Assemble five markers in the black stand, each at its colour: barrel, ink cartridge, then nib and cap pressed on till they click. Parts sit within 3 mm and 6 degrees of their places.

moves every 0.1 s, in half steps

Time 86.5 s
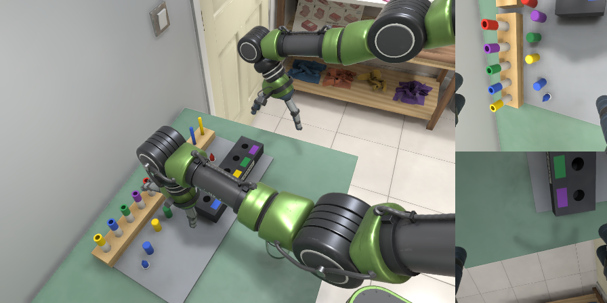C549 R523677433500600500418500557126t500425646i512574647m488574647e578590400 L451675359461588527572548450126t500575645i512426647m488426647e531612303

R506496495 L503498498t500499500i500501500m500501500
L500496497501502502500t500491500i500509500m500509500
L498492497502508503500t500488500i500512500m500512500
L492486493508516507500t500489500i500511500m500511500
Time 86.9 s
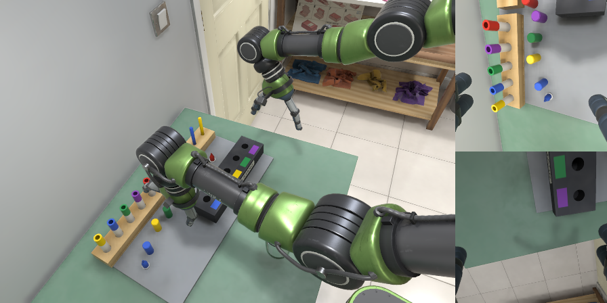C549 R523677433500600500418500557126t500425646i512574647m488574647e578590400 L450674359461587529570549448112t500566646i512436647m488436647e531612302

L487480490510524510500t500489500i500511500m500511500
L484474485512532513500t500489500i500511500m500511500
L480468480514540515500t500489500i500511500m500511500
L479466476513544518500t500489500i500511500m500511500
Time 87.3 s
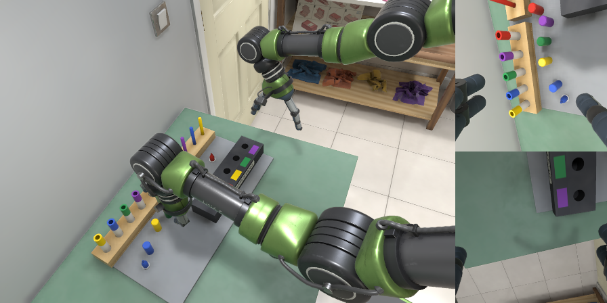C549 R523677433500600500418500557126t500425646i512574647m488574647e577589400 L447670357461582542556557440087t500553646i512448647m488448647e533615298

L478464471512546519500t500489500i500511500m500511500
L480464467510546520500t500489500i500511500m500511500
L484464462507546520500t500489500i500511500m500511500
L486464458504546519500t500489500i500512500m500512500
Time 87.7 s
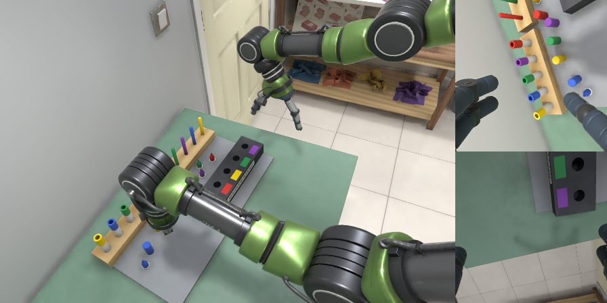C549 R523677433500600500418500557126t500425646i512574647m488574647e577589400 L444664352466575556533565432061t500540646i512461647m488461647e534618293

L487466455503546520500t500488500i500512500m500512500
L489466451500546520500t500488500i500512500m500512500
L488468447498546521500t500496499i500503499m500503499
L490468443496546521500t500488497i500509498m500509498
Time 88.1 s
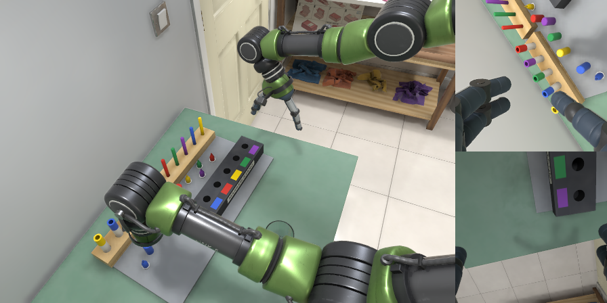C549 R523677433500600500418500557126t500425646i512574647m488574647e577589400 L442659345473572564507568427040t500529646i512472647m488472647e534620288

L489472438494546522500t500497499i500503499m500503499
L490472433491544522500t500489498i500508499m500508499
L490474430488544521500t500501501i500501501m500501501
L489476426486544521500t500495499i500504500m500504500
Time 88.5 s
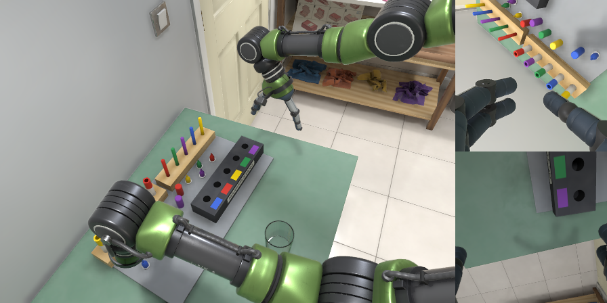C549 R523677433500600500418500557126t500425646i512574647m488574647e577589400 L440655334481573566480563425027t500522644i512477646m488477646e534621283

L490478423484544522500t500504502i500498501m500498501
L492478419483544520500
L491480414480542520500t500504501
L490480410477542520500
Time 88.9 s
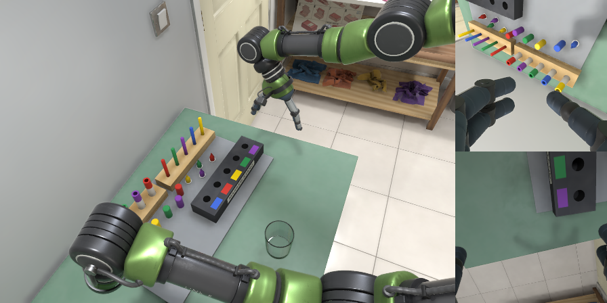C549 R523677433500600500418500557126t500425646i512574647m488574647e577589400 L438652321489577563455552427031t500524646i512476647m488476647e534622279

L489482408476540518500
L488482404473540518500
L489484401472540516500
L488484397472540516500
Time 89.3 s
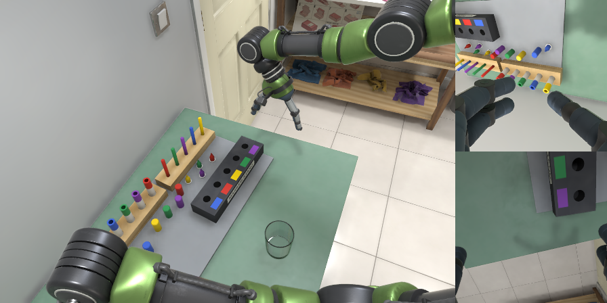C549 R523677433500600500418500557126t500425646i512574647m488574647e577589400 L436650305494585553435537433032t500525645i512476647m488476647e533622275

L487484395471538514500
L486482391468536514500
L488482390467536512500
L485480386464536512500
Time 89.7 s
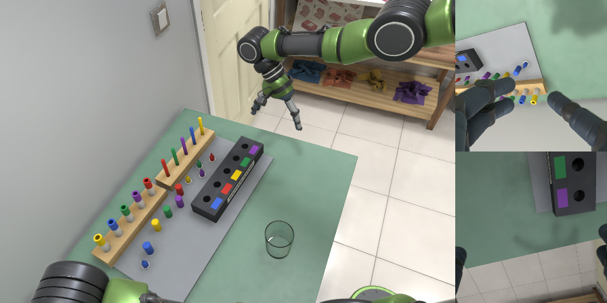C549 R523677433500600500418500557126t500425646i512574647m488574647e577589400 L433648287497592538420521444032t500525645i512476647m488476647e531621270

L487480385463534510500
L486478384462534509500
L486478381462534506500
L487476382462532506500
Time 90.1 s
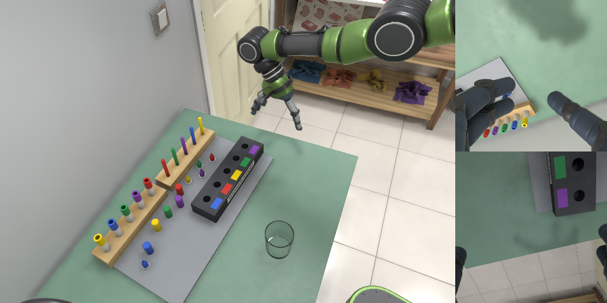C549 R523677433500600500418500557126t500425646i512574647m488574647e577589400 L430645268499598518410507457032t500525645i512476647m488476647e529619266

L488476390464528505500
L491478407468524504500
L493480428476518501500
L498486454483512500500
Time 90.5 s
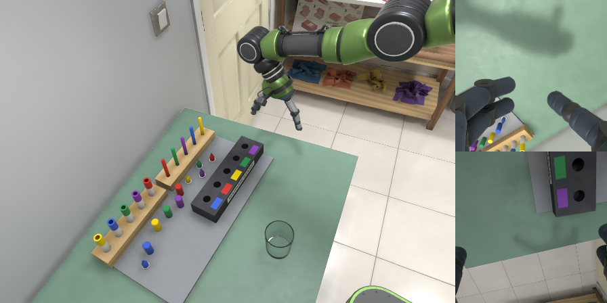C549 R523677433500600500418500557126t500425646i512574647m488574647e577589400 L428642252498600502405499469032t500525645i512476647m488476647e527618262

hold
L503494490
hold
hold
hold
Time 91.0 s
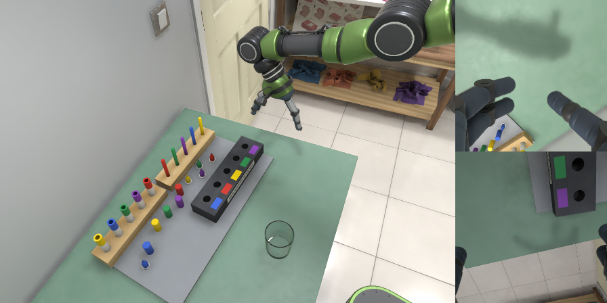C549 R523677433500600500418500557126t500425646i512574647m488574647e577589400 L428641250498600499404498471032t500525645i512476647m488476647e526618262

hold
hold
L506496501
L507496502
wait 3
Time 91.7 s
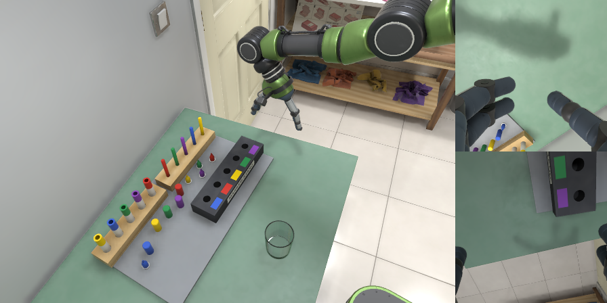C549 R523677433500600500418500557126t500425646i512574647m488574647e577589400 L428641251498600499404498471032t500525645i512476647m488476647e527618262

hold
B501500497
B503498489
B506496478
L504496505 B508495466
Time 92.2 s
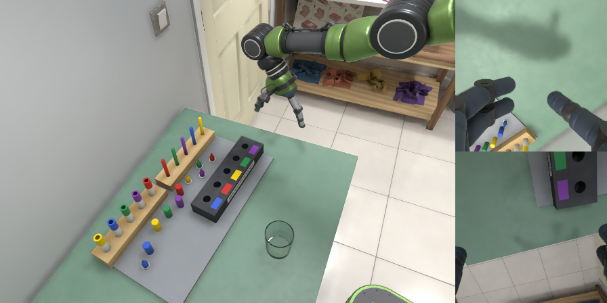C549 R527676437500600500420500560126t500425646i512574647m488574647e580589403 L426641258498600500403498474032t500525645i512476647m488476647e525618267

B511493455
B514491446
B516490438
B517489431
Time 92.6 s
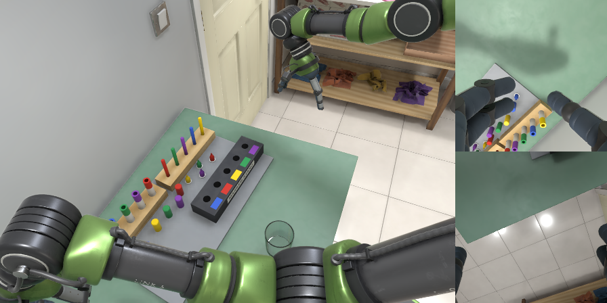C549 R548677459500600500431500572126t500425646i512574647m488574647e595589416 L420641298498600500401498490032t500525645i512476647m488476647e518618291

B518488426
B518488424
R508496496 B518488423
B518487424
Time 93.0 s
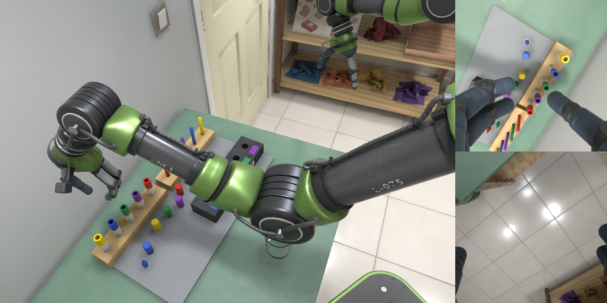C549 R583677483500600500449500586126t500425646i512574647m488574647e619589430 L422641356498600500401498513032t500525645i512476647m488476647e516618325

B518488427
B517489432
B515490438
B513491445
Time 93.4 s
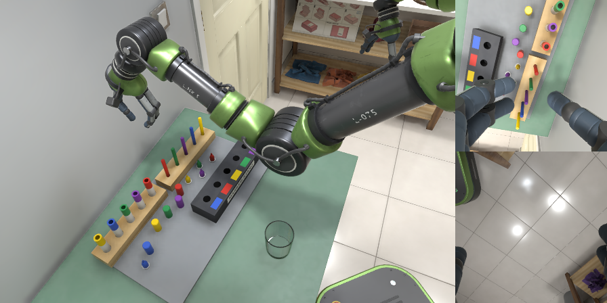C549 R620677498500600499468501595126t500425646i512574647m488574647e644589439 L436641407498600500406498533032t500525645i512476647m488476647e521618357

B511493455
B509495466
B506497477
B503499489
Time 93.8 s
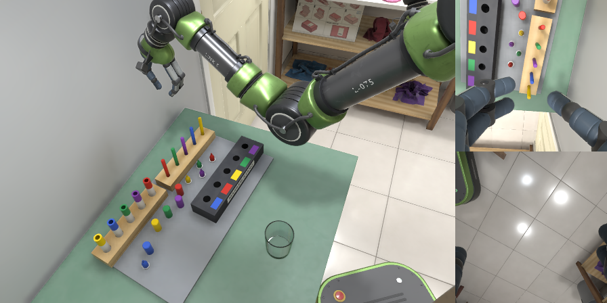C549 R640677502500600499479500598126t500425646i512574647m488574647e658589441 L447640432498600500410498543032t500525645i512476647m488476647e527618373

hold
hold
hold
hold
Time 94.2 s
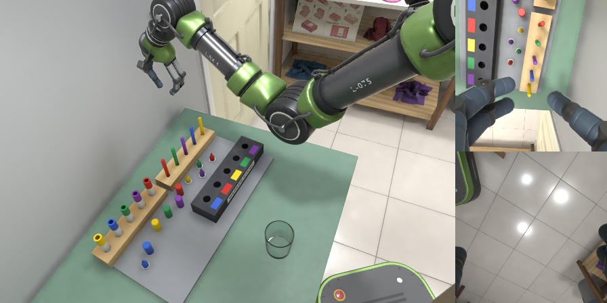C549 R640676502500600500479500598126t500425646i512574647m488574647e658589441 L447641432498600501410498544032t500525645i512476647m488476647e527618374

hold
hold
R503502494e499498504 L502502498
R501510492e499508504 L501512496e498512502
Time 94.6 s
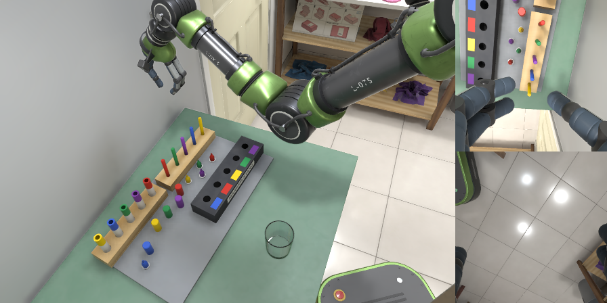C549 R641677502500600500479500598126t500425646i512574647m488574647e658589441 L447641433498600501410498544032t500525645i512476647m488476647e527618374

R501526492e499524504 L501528496e498528502
R503542492e499532506 L503544496e500542502
R503556494e495518517 L504558499e502552502
R505564497e494520519 L504566499e502558500
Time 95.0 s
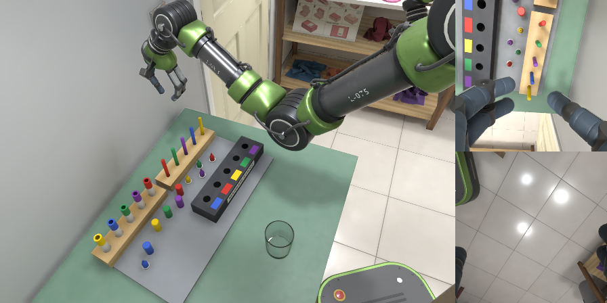C549 R640683502500600500479500598126t500425646i512574647m488574647e658593442 L447647433498600501410498544032t500525645i512476647m488476647e527624374

R505562495e497532514 L504562499e500558502
R505560495e499548506 L502560498e500558502
R503560492e500556502 L502560498e500558502
R503556494e500560500 L503558496e500558502
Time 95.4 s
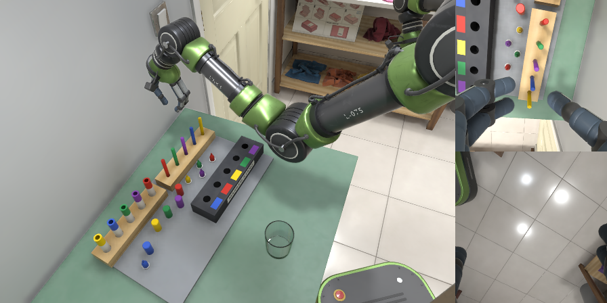C549 R641694502500600500479500598126t500425646i512574647m488574647e657600443 L447658433498600501410498544032t500525645i512476647m488476647e527634374

R503556494e500562498 L503558496e500558502
R503556494e500562498 L502556498e499558504
R503558492e500562498 L502558498e499558504
R503558494e500562500 L502558498e499558504
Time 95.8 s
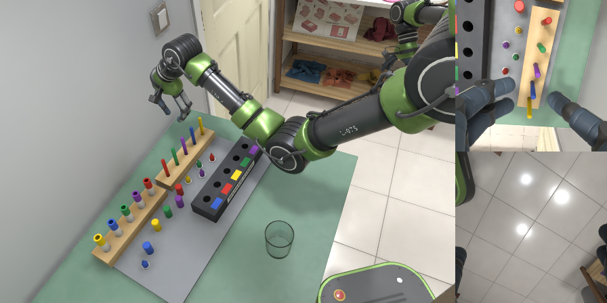C549 R640704502500600500479500598126t500425646i512574647m488574647e657610443 L447668433498600501410498544032t500525645i512476647m488476647e527644374

R503556494e500564498 L502556498e499558504
R503548494e502582488 L502548498e497556506
R503536494e505582485 L502536498e497546506
R503520492
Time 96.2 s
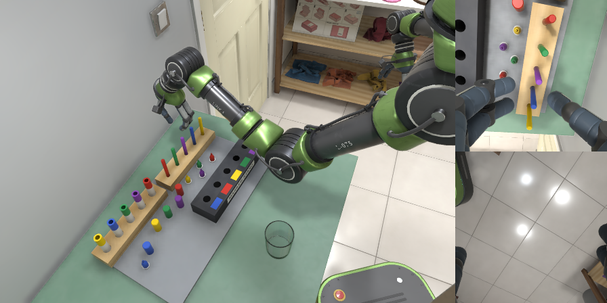C549 R640712502500600500479500598126t500425646i512574647m488574647e658622442 L447677433498600501410498544032t500525645i512476647m488476647e527653374

hold
hold
hold
hold
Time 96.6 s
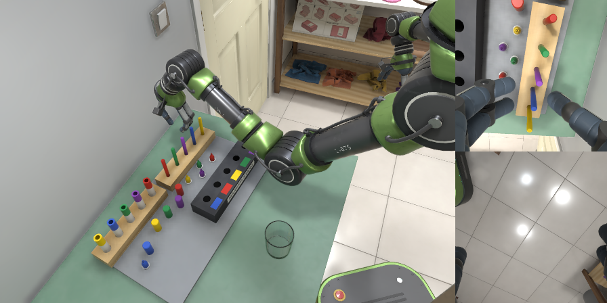C549 R640714502500600500479500598126t500425646i512574647m488574647e658626441 L447678433498600501410498544032t500525645i512476647m488476647e526655374

E506500
E527499
E559497
E592496
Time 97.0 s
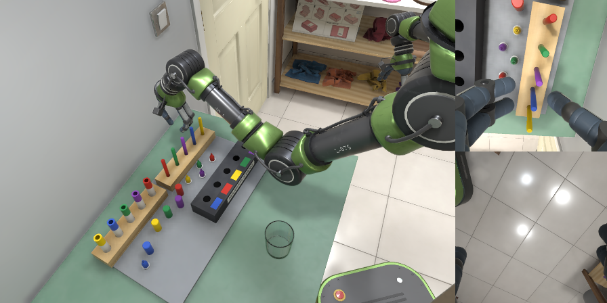C549 R640714502500600500479500598126t500425646i512574647m488574647e658626441 L447678433498600501410498544032t500525645i512476647m488476647e527655374

E618495
E632495
E631494
E614495
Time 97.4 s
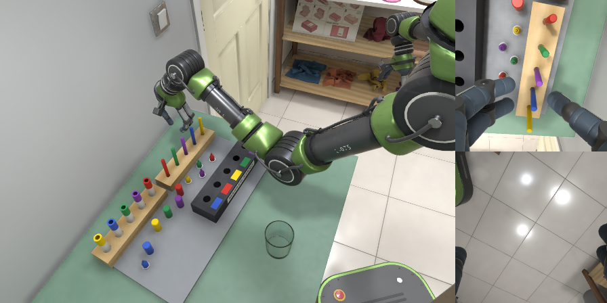C549 R640714502500600500479500598126t500425646i512574647m488574647e658626441 L447678433498600501410498544032t500525645i512476647m488476647e527655374

E584496
L503498498 E549498
hold
hold
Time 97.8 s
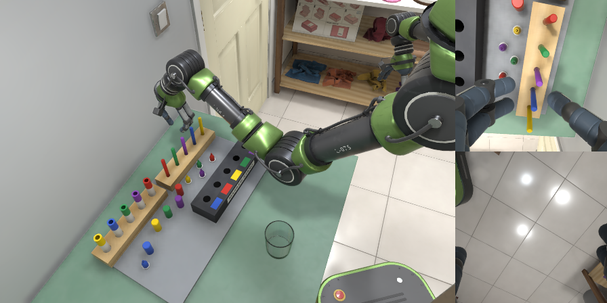C549 R640714502500600500479500598126t500425646i512574647m488574647e658626441 L447678433498600501410498544032t500525645i512476647m488476647e527655374

hold
hold
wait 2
L497492490500496500500
L488488479500494500500
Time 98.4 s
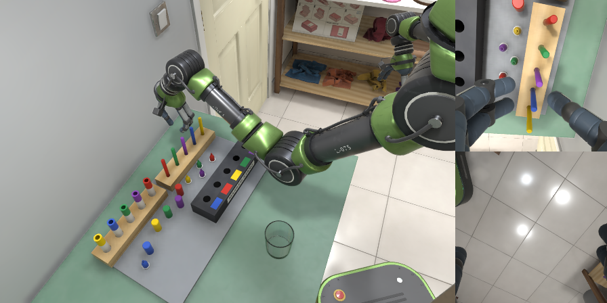C549 R640714502500600500479500598126t500425646i512574647m488574647e658626441 L447677432498600500410498543032t500525645i512476647m488476647e527655374

L469494455500486500500
L453504432500482500500
L435520409500478500500
L426530396501476502500
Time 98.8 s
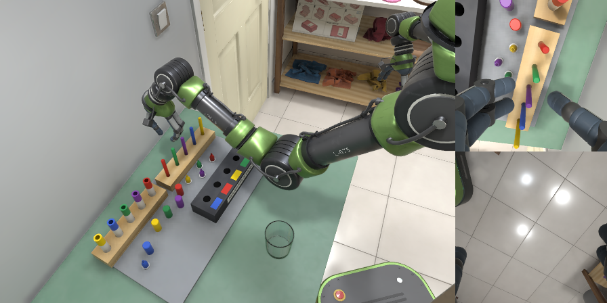C549 R640714502500600500479500598126t500425646i512574647m488574647e658626441 L438679421499600500406498534032t500525645i512476647m488476647e524655371

L421542390501476502500
L422548387501478502500
L423556389500478500500
L424560392500480500500
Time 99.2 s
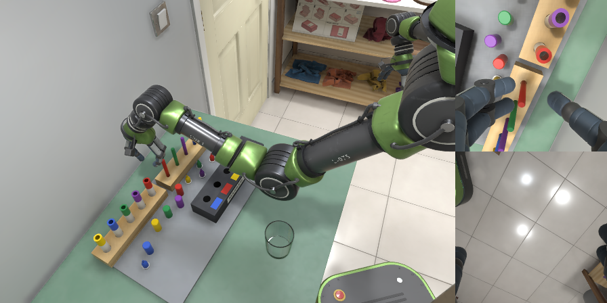C549 R640714502500600500479500598126t500425646i512574647m488574647e658626441 L425687404499600501402498522032t500525645i512476647m488476647e520654364

L431562400500480500500
L439560412501480502500
L456552433
L471538454499490503500
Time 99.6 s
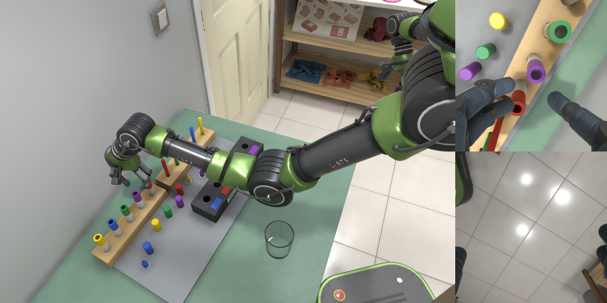C549 R640714502500600500479500598126t500425646i512574647m488574647e658626441 L415697390499600501401498512032t500525645i512476647m488476647e515653359

L485522474
hold
hold
hold
hold
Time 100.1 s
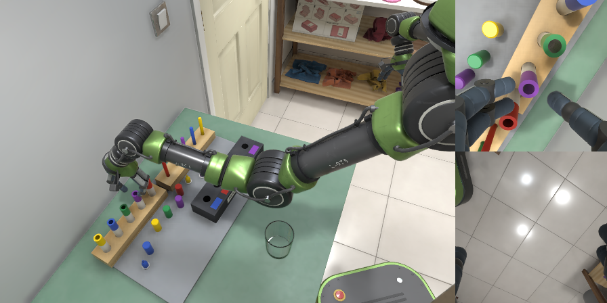C549 R640714502500600500479500598126t500425646i512574647m488574647e658626441 L414699388498600500401498510032t500525645i512476647m488476647e514652358

L501514497
L501528497
L501536497
L502536499t500496500i500504500m500504500
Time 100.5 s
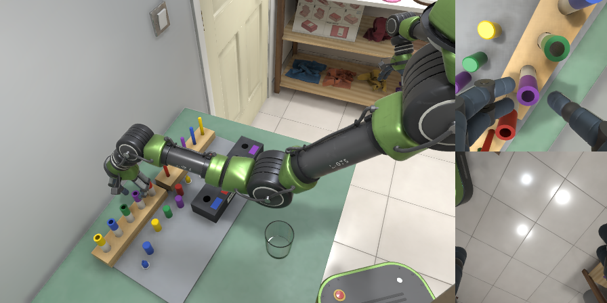C549 R640714502500600500479500598126t500425646i512574647m488574647e658626441 L414704388498600500401498510031t500525645i512476647m488476647e514652358

L502526499t500495500i500505500m500505500
Li500505500m500505500
Lt500495500i500505500m500505500
L504496498t500495500i500505500m500505500
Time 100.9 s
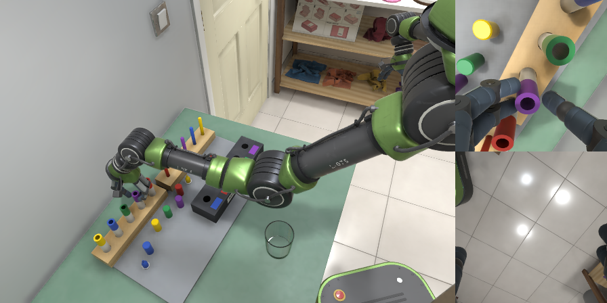C549 R640714502500600500479500598126t500425646i512574647m488574647e658626441 L413706388498600500401498510020t500519645i512482647m488482647e514652358

L504482498i500505500m500505500
L505464497t500495500i500505500m500505500
L518442496t500499500i500501500m500501500
L538428497t500495498i500503498m500503498
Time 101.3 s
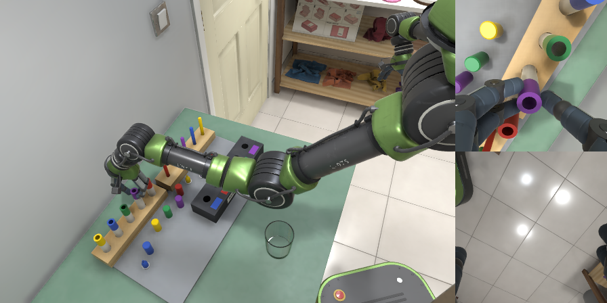C549 R640714502500600500479500598126t500425646i512574647m488574647e658626441 L415701388498600500401498510016t500517646i512484647m488484647e515653358

L571430512501500497500t500491496i500506497m500506497
L601442533t500489496i500509497m500508497
L621458554
L628468568498500496500i500509497
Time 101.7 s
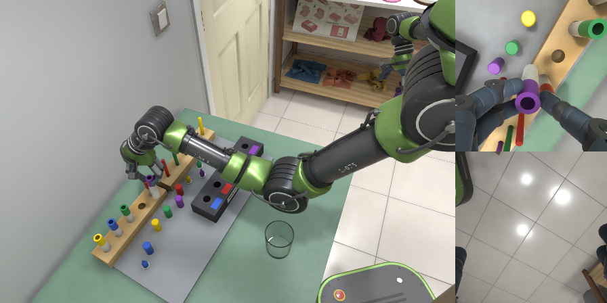C549 R641714502500600500479500598126t500425646i512574647m488574647e658626441 L430692394498600501401498510013t500515645i512484647m488485646e523659358

L628476577
L626480583
L625486585
L625488585501500497500
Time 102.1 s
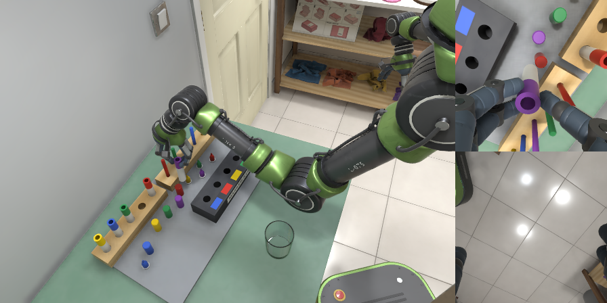C549 R640714502500600500479500598126t500425646i512574647m488574647e658626441 L450689407499600500401499510013t500515645i512484647m488485646e535664361

L624490588
L622492589501500497500
L620496590
L620500590500500496500
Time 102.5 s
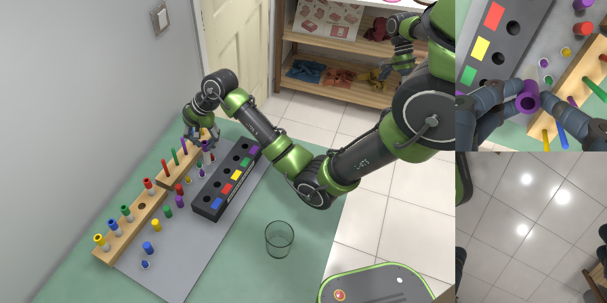C549 R640714502500600500479500598126t500425646i512574647m488574647e658626441 L469688422500600500401500510013t500515645i512484647m488485646e543666364

L620504590
L619506591
L612512585
L601518577501500497500
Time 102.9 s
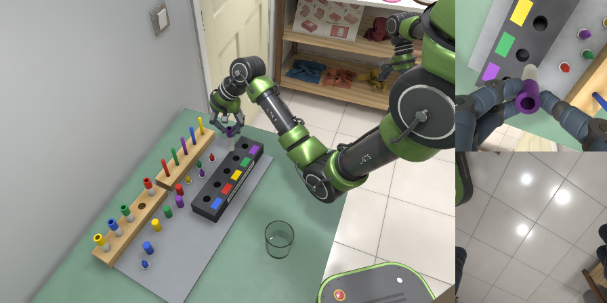C549 R641714502500600500479500598126t500425646i512574647m488574647e658626441 L488690436501600500401501510013t500515645i512484647m488485646e550667368

L580522558
L558520540
L533514522
hold
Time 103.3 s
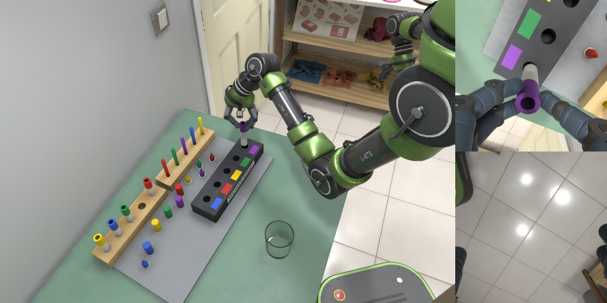C549 R641714502500600500479500598126t500425646i512574647m488574647e658626441 L497693443502600500401502510013t500515645i512484647m488485646e553667370

hold
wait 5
L499498498
hold
hold
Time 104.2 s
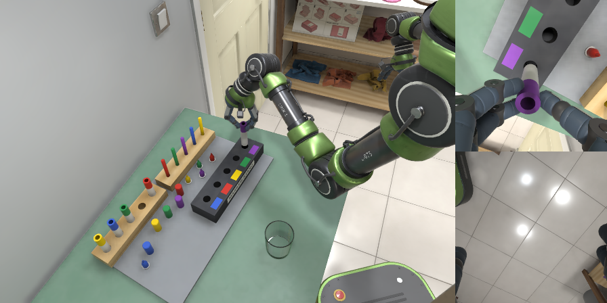C549 R641714502500600500479500598126t500425646i512574647m488574647e658626441 L497693444502600500401502510013t500515645i512484647m488485646e553667371

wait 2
L503502496498500501500
L504508496
L504512496
L504512498498500501500
